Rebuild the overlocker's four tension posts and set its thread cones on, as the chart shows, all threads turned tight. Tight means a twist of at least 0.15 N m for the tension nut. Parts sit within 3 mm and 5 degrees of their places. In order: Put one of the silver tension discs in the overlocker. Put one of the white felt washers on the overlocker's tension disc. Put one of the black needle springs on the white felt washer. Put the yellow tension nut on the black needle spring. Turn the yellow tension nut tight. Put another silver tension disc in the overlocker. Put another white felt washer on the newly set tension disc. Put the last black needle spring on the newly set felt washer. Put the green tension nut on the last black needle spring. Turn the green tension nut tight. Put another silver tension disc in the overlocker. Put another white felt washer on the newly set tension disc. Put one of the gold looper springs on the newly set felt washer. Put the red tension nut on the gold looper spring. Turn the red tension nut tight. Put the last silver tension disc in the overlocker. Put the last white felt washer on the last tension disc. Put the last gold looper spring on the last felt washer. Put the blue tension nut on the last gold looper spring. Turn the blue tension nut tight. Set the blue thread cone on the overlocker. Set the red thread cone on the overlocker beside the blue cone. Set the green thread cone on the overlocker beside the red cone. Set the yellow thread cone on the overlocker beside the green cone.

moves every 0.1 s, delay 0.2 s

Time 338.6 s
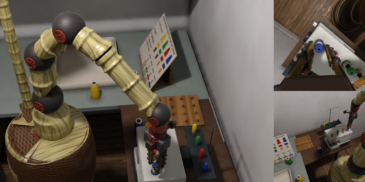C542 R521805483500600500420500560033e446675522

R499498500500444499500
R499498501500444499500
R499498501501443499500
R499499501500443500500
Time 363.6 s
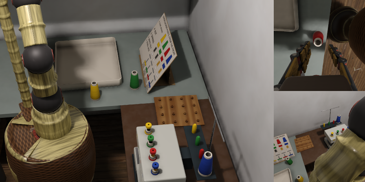C542 R385830631500600500525500403052e402676572

R500499499
R501500498
hold
hold
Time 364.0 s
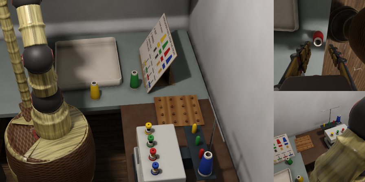C542 R385830631500600500525500403052e402676572

hold
R500510501
R501521503
R501527503
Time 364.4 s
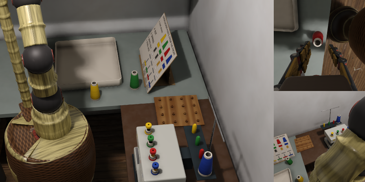C542 R385830631500600500525500403052e402676573

R500524503
R500519499
R500512498
R500505499
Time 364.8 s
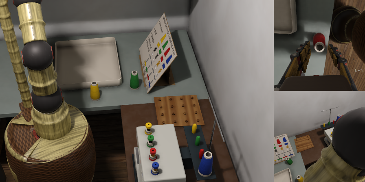C542 R385841633500600499525499403052e399681581

hold
hold
R500498499501500500477
hold
hold
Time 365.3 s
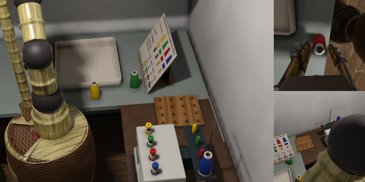C542 R385844633500600500525500403052e399683584

hold
hold
hold
hold
